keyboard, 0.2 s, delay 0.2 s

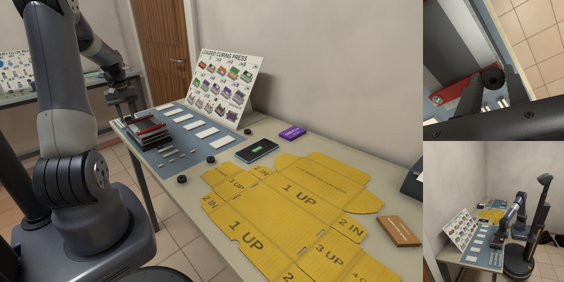R -367 362 826, 0 100 0, -90 0 -43, 31. Base. Camera 445, -4 51 86, 100 7 0

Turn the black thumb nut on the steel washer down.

> q2 z11
